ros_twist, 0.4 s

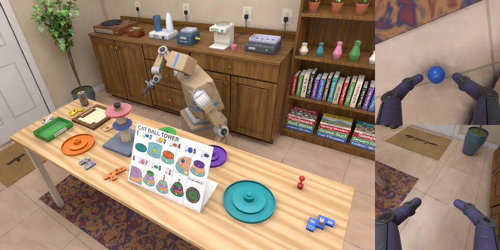R 416 -506 554, 62 -38 -69, -49 -87 3, 60, tips 0 -38 146, 0 38 146. L 55 371 34, 0 0 -100, 34 -94 0, 54, tips 0 36 146, 0 -35 147. Base. Camera 651 1823 1754, -22 -79 -58, -94 32 -8

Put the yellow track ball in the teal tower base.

right_twist: {linear: {x: 0.000, y: 0.000, z: 0.000}, angular: {x: 0.00, y: 0.00, z: 0.00}}
right_gripper: {position: 0.060}
right_thumb: {thumb_x: 0.000, thumb_y: 0.000, thumb_z: 0.000}
right_index: {index_x: 0.000, index_y: 0.000, index_z: 0.000}
left_twist: {linear: {x: 0.001, y: -0.002, z: -0.016}, angular: {x: 0.00, y: 0.00, z: 0.00}}
left_gripper: {position: 0.051}
left_thumb: {thumb_x: 0.000, thumb_y: -0.005, thumb_z: 0.000}
left_index: {index_x: 0.000, index_y: 0.007, index_z: -0.002}
cmd_vel: {linear: {x: 0.000, y: 0.000}, angular: {z: 0.000}}
